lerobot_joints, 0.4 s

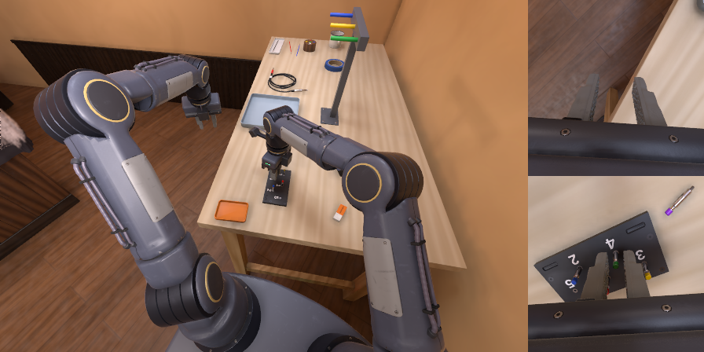R joints -39 70 9 52 -24 74 -31, 487 192 37, 0 0 -100, 99 -10 0, 16. L joints 31 24 15 77 -33 60 -152, 523 470 133, 21 15 -97, 59 -80 0, 36. Torso joints 420. Camera 42 34 627, 56 26 -79, 41 -91 0
{"right_j1.pos": -39.3, "right_j2.pos": 70.4, "right_j3.pos": 9.2, "right_j4.pos": 51.6, "right_j5.pos": -23.8, "right_j6.pos": 74.2, "right_j7.pos": -30.7, "right_grip.pos": 15, "left_j1.pos": 31.0, "left_j2.pos": 24.4, "left_j3.pos": 15.1, "left_j4.pos": 77.5, "left_j5.pos": -33.5, "left_j6.pos": 60.5, "left_j7.pos": -152.1, "left_grip.pos": 32, "t1.pos": 419.7}

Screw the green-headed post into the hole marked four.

{"right_j1.pos": -36.0, "right_j2.pos": 71.4, "right_j3.pos": 17.6, "right_j4.pos": 51.3, "right_j5.pos": -31.9, "right_j6.pos": 76.3, "right_j7.pos": -77.2, "right_grip.pos": 15, "left_j1.pos": 31.0, "left_j2.pos": 24.4, "left_j3.pos": 15.0, "left_j4.pos": 77.5, "left_j5.pos": -33.5, "left_j6.pos": 60.5, "left_j7.pos": -152.1, "left_grip.pos": 32, "t1.pos": 419.7}
